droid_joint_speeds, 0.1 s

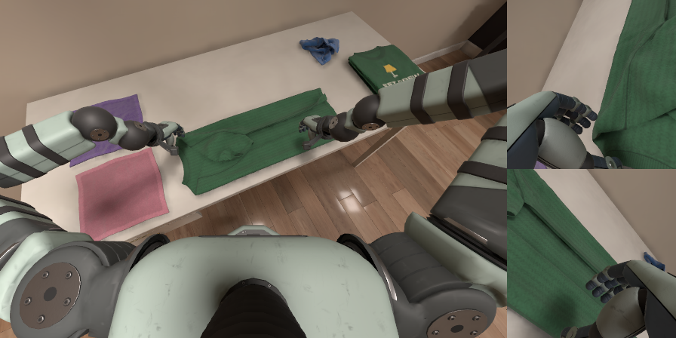R joints 134 29 20 126 17 23 -30, 471 -181 899, 0 0 -100, 96 26 0, 51, tips 13 8 104, 17 71 105, 3 72 105, -10 73 102. L joints 92 71 83 127 58 28 -52, 453 260 895, 0 1 -100, -99 16 0, 51, tips 13 -9 105, 18 -72 106, 3 -72 105, -10 -72 102. Torso joints 723. Base. Head 0 66. Camera 113 1 1433, 41 0 -91, 0 -100 0

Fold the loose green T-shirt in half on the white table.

[-0.09, -0.16, 0.20, 0.15, -0.24, -0.01, -0.41, 0.36, 0.000, 0.000, 0.000, 0.000, 0.000, 0.000, 0.000, 0.000, 0.000, 0.000, 0.000, 0.000, -0.05, 0.07, -0.02, -0.27, -0.34, -0.37, -0.69, 0.36, 0.000, 0.000, 0.000, 0.000, 0.000, 0.000, 0.000, 0.000, 0.000, 0.000, 0.000, 0.000, 0.000, 0.000, 0.000, 0.00, 0.00, 0.00]
